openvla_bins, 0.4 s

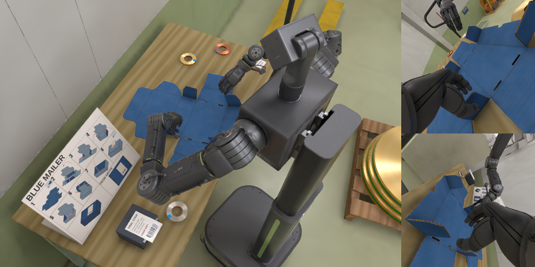R 120 -197 1567, -40 45 80, -54 59 -60, 36, tips 13 15 104, 18 63 105, 4 64 105, -11 64 102, -23 66 92. L -108 -23 1527, -5 48 87, -50 74 -44, 30, tips 13 -18 104, 18 -61 105, 3 -60 105, -11 -61 102, -23 -63 92. Base. Camera 1328, 1 -55 -83

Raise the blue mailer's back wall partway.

128 128 128 128 128 128 116 128 128 128 128 128 128 128 128 128 128 128 128 128 128 128 128 127 127 128 131 127 95 128 128 128 128 128 128 128 128 128 128 128 128 128 128 128 128 128 128
